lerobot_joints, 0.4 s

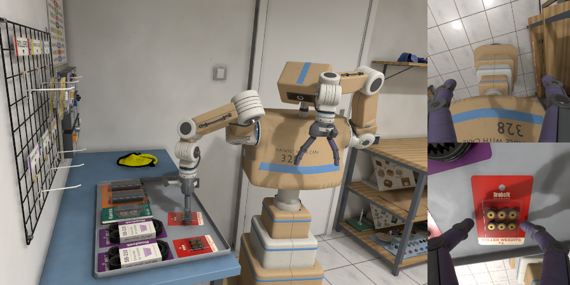R joints 125 1 107 122 61 19 -31, 263 -488 28, 0 4 -100, -100 3 0, 70, tips 0 -46 146, 0 41 147. L joints 160 -17 -111 81 -49 68 -68, 281 -42 238, 0 0 -100, 0 -100 0, 126, tips 0 75 146, 0 -74 147. Torso joints 383. Base. Camera 1189 -555 566, -95 15 -28, 13 99 7
{"right_j1.pos": 125.1, "right_j2.pos": 0.9, "right_j3.pos": 106.8, "right_j4.pos": 122.4, "right_j5.pos": 60.6, "right_j6.pos": 18.7, "right_j7.pos": -31.1, "right_grip.pos": 56, "right_thumb_x.pos": 0.0, "right_thumb_y.pos": -45.9, "right_thumb_z.pos": 146.4, "right_index_x.pos": 0.0, "right_index_y.pos": 40.9, "right_index_z.pos": 146.7, "left_j1.pos": 160.1, "left_j2.pos": -16.6, "left_j3.pos": -111.1, "left_j4.pos": 80.7, "left_j5.pos": -49.4, "left_j6.pos": 68.4, "left_j7.pos": -68.4, "left_grip.pos": 100, "left_thumb_x.pos": 0.0, "left_thumb_y.pos": 74.6, "left_thumb_z.pos": 146.0, "left_index_x.pos": 0.0, "left_index_y.pos": -74.1, "left_index_z.pos": 146.5, "t1.pos": 383.5, "forward.pos": 0.0, "left.pos": 0.0, "turn_left.pos": 0.0}

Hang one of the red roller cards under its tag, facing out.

{"right_j1.pos": 123.3, "right_j2.pos": -0.7, "right_j3.pos": 107.9, "right_j4.pos": 123.0, "right_j5.pos": 59.4, "right_j6.pos": 15.8, "right_j7.pos": -29.5, "right_grip.pos": 59, "right_thumb_x.pos": 0.0, "right_thumb_y.pos": -45.8, "right_thumb_z.pos": 146.3, "right_index_x.pos": 0.0, "right_index_y.pos": 45.1, "right_index_z.pos": 146.5, "left_j1.pos": 160.1, "left_j2.pos": -16.6, "left_j3.pos": -111.1, "left_j4.pos": 80.6, "left_j5.pos": -49.4, "left_j6.pos": 68.4, "left_j7.pos": -68.4, "left_grip.pos": 100, "left_thumb_x.pos": 0.0, "left_thumb_y.pos": 74.6, "left_thumb_z.pos": 146.0, "left_index_x.pos": 0.0, "left_index_y.pos": -74.1, "left_index_z.pos": 146.5, "t1.pos": 383.5, "forward.pos": 0.0, "left.pos": 0.0, "turn_left.pos": 0.0}
